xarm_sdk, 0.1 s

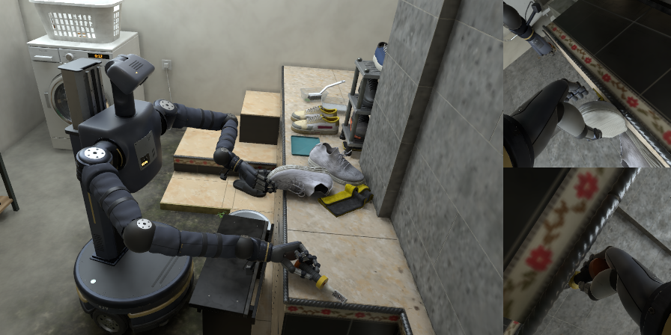R 816 -251 713, 88 -46 -9, 47 88 -1, 15, tips 15 31 124, 24 62 126, 6 59 125, -10 43 56, -22 42 51. L 574 171 724, 85 50 -17, -46 85 24, 81, tips 15 1 124, 21 -95 126, 4 -95 125, -12 -95 122, -28 -97 106. Base. Camera 827 -1069 1564, -22 82 -53, 95 30 6
right.set_servo_cartesian([815.8, -250.8, 713.2, -175.7, 84.5, 156.5])
right.set_gripper_position(131)
right.move_thumb(15.2, 30.9, 123.7)
right.move_index(24.1, 62.1, 125.7)
right.move_middle(5.6, 59.4, 125.3)
right.move_ring(-9.8, 43.3, 55.7)
right.move_little(-21.9, 41.6, 51.0)
left.set_servo_cartesian([574.3, 171.2, 724.0, 124.9, 72.8, 154.5])
left.set_gripper_position(715)
left.move_thumb(15.0, 0.9, 124.5)
left.move_index(21.0, -95.1, 125.6)
left.move_middle(3.9, -94.6, 125.1)
left.move_ring(-12.2, -95.0, 121.7)
left.move_little(-28.1, -96.8, 105.8)
base.move(0.0, 0.0, 0.0)

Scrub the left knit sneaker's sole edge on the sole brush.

right.set_servo_cartesian([815.8, -250.7, 713.5, -175.7, 84.6, 156.5])
right.set_gripper_position(3)
right.move_thumb(19.8, 65.0, 107.6)
right.move_index(20.4, 41.2, 117.1)
right.move_middle(5.2, 43.1, 116.4)
right.move_ring(-9.9, 43.5, 55.4)
right.move_little(-21.5, 41.6, 51.0)
left.set_servo_cartesian([588.2, 179.6, 720.8, 125.0, 72.9, 154.5])
left.set_gripper_position(665)
left.move_thumb(15.0, -3.1, 124.5)
left.move_index(21.0, -94.1, 125.7)
left.move_middle(3.9, -92.6, 125.1)
left.move_ring(-12.2, -92.0, 121.7)
left.move_little(-28.0, -94.1, 107.8)
base.move(-0.1, 0.0, 0.0)
